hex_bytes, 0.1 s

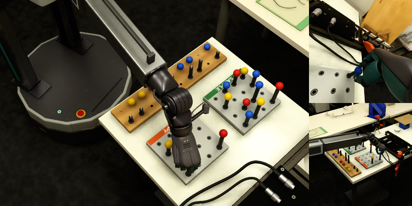R 96 1140 486, 0 100 0, 27 0 -96, 7, tips 16 29 122, 16 67 123, 7 33 70, -8 29 65, -17 31 57. Base. Camera 1239, -1 85 53, 100 1 0

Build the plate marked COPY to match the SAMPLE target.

800800800800800800EA17FC7EF8027FE812802800800800800800800800800800800800800
